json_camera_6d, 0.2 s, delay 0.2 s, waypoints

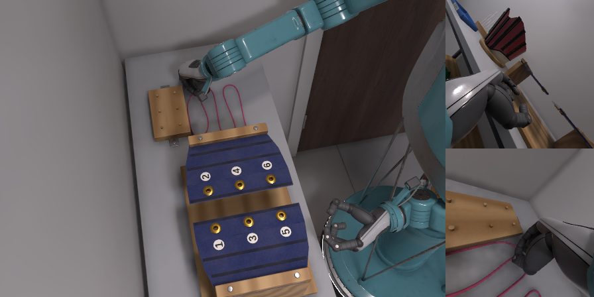R -73 -143 1164, 3 52 85, -73 -57 37, 0, tips 18 41 107, 19 52 108, 6 44 70. L 205 145 904, -95 -31 10, 31 -81 49, 15, tips 18 -26 107, 17 -68 107, 6 -43 75. Base. Camera 1674, -3 -52 -85
{"right": {"position": [-0.073, -0.143, 1.164], "rotation": [-0.683, 0.633, -0.366, -0.730, -0.573, 0.372], "gripper": 0.000, "thumb": [0.018, 0.041, 0.107], "index": [0.019, 0.052, 0.108], "middle": [0.006, 0.044, 0.070]}, "left": {"position": [0.205, 0.145, 0.904], "rotation": [0.071, -0.492, -0.868, 0.314, -0.815, 0.488], "gripper": 0.015, "thumb": [0.018, -0.026, 0.107], "index": [0.017, -0.068, 0.107], "middle": [0.006, -0.043, 0.075]}, "base": [0.000, 0.000, 0.000]}

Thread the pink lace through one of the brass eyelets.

{"right": {"position": [-0.072, -0.172, 1.113], "rotation": [-0.676, 0.637, -0.371, -0.736, -0.567, 0.369], "gripper": 0.000, "thumb": [0.020, 0.057, 0.096], "index": [0.023, 0.037, 0.098], "middle": [0.006, 0.044, 0.066]}, "left": {"position": [0.205, 0.145, 0.904], "rotation": [0.071, -0.492, -0.868, 0.314, -0.815, 0.487], "gripper": 0.015, "thumb": [0.018, -0.026, 0.106], "index": [0.017, -0.067, 0.108], "middle": [0.006, -0.044, 0.075]}, "base": [0.000, 0.000, 0.000]}
